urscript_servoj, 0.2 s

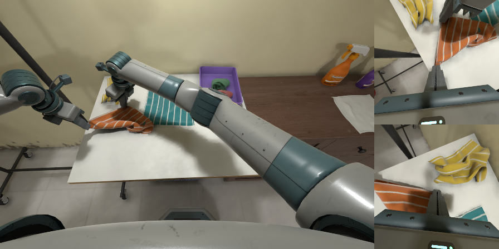R joints 63 -20 -67 52 49 -77 4, 642 303 851, 16 29 -94, 87 -50 -1, 2. L joints 51 75 -61 128 68 -80 33, 484 403 901, 21 -2 -98, -31 -95 -4, 2. Torso joints 733. Base. Head 0 56. Camera 127 4 1446, 56 0 -83, 0 -100 0
servoj([1.0962, -0.3412, -1.1777, 0.9127, 0.8554, -1.3452, 0.0713]) # right
rq_move(251) # right
servoj([0.8930, 1.3068, -1.0719, 2.2307, 1.1898, -1.3976, 0.5809]) # left
rq_move(252) # left
set_torso([0.733])
set_base([0.000, 0.000, 0.0000])
set_head([0.0004, 0.9774])

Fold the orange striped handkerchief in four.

servoj([1.1008, -0.3014, -1.1538, 0.9873, 0.8822, -1.3870, 0.0774]) # right
rq_move(255) # right
servoj([0.8561, 1.3865, -1.0522, 2.2618, 1.2500, -1.2140, 0.4502]) # left
rq_move(255) # left
set_head([0.0029, 0.9746])
